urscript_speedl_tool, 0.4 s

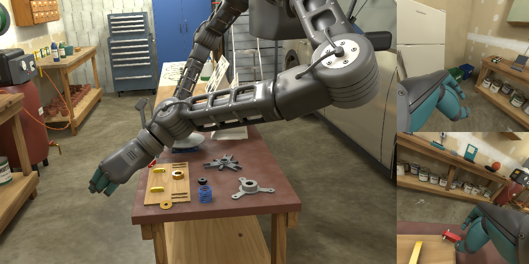R -241 648 1512, -7 99 -16, -92 0 39, 17, tips 15 24 125, 15 69 126, 6 43 74, -10 41 66. L -240 379 730, -59 74 31, 46 0 89, 11, tips 15 -28 124, 15 -65 126, 6 -43 74, -10 -41 66. Base. Camera 704, -2 34 94, 100 6 0

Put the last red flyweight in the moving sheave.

speedl(in_tool([0.013, -0.002, 0.057, -0.01, -0.02, 0.02]), a=5) # right
rq_move(210) # right
set_thumb([0.000, 0.000, 0.000]) # right
set_index([0.000, 0.000, 0.000]) # right
set_middle([0.000, 0.000, 0.000]) # right
set_ring([0.000, 0.000, 0.000]) # right
speedl(in_tool([0.000, 0.000, 0.000, 0.00, 0.00, 0.00]), a=5) # left
rq_move(226) # left
set_thumb([0.000, 0.000, 0.000]) # left
set_index([0.000, 0.000, 0.000]) # left
set_middle([0.000, 0.000, 0.000]) # left
set_ring([0.000, 0.000, 0.000]) # left
set_base([0.000, 0.000, 0.000])
